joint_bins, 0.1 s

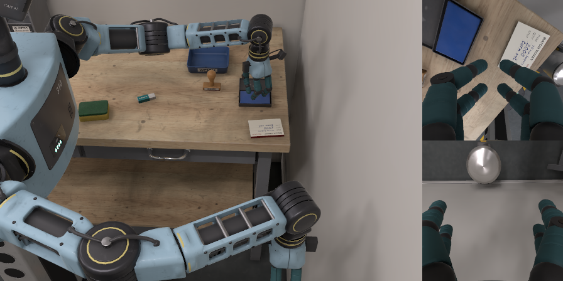R joints 90 30 -89 57 -90 90 117, 608 -235 1002, 0 0 -100, 0 100 0, 112, tips 19 -66 131, 19 66 131, -19 66 131, -19 -66 131. L joints 53 43 -35 64 -127 100 -57, 560 408 931, 0 1 -100, 47 -88 -1, 14, tips 19 16 131, 19 -14 132, -19 -15 131, -19 15 132. Torso joints 735. Camera 514 -694 1858, -6 69 -72, 100 7 -2

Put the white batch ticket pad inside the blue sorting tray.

128 128 128 128 128 128 128 255 128 128 128 128 128 128 128 128 128 128 128 128 132 121 123 120 126 124 117 172 128 138 128 128 119 128 128 118 128 128 137 128 128
